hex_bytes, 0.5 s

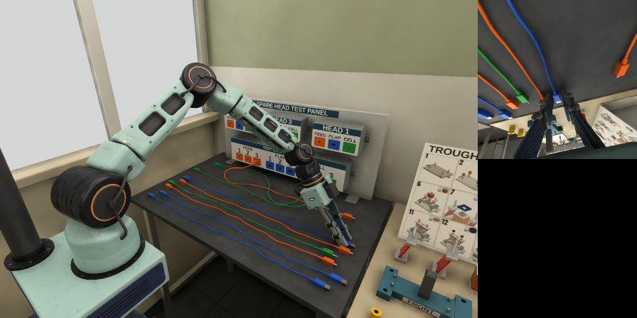R 292 546 618, 44 82 -35, 62 0 78, 21. Base. Camera 570, -1 41 91, 100 3 0

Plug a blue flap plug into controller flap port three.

80780380C800800800FFF800800800
